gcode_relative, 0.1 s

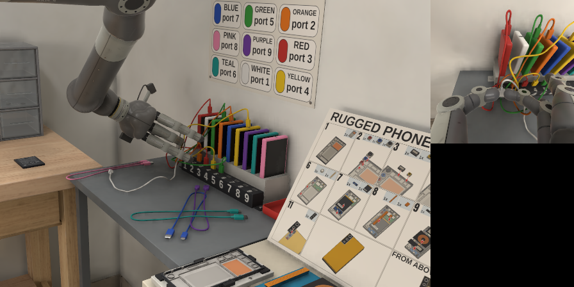R 754 -13 91, 73 -45 -51, -48 -87 9, 7, tips 0 -17 158, 30 95 176, 0 13 160, -30 95 176. Base. Camera -263 -810 473, 80 53 -29, 56 -83 4

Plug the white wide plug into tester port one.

G91 G1 X4.9 Y-3.6 Z-1.2 A-0.5 B-0.8 C0.6 S0.0
